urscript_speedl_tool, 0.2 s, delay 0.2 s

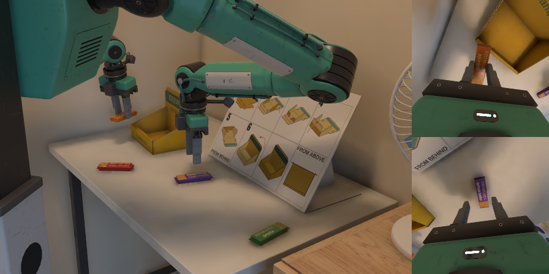R -30 521 1241, 0 100 1, 30 1 -95, 53. L -250 493 1499, 10 98 14, 83 -1 -56, 29. Base. Camera 594, 0 36 93, 100 -1 0

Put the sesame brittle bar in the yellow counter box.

speedl(in_tool([0.000, 0.000, 0.000, 0.00, 0.00, 0.00]), a=5) # right
rq_move(132) # right
speedl(in_tool([0.157, 0.027, -0.012, -0.14, -0.02, 0.86]), a=5) # left
rq_move(193) # left
set_base([0.000, 0.000, 0.00])
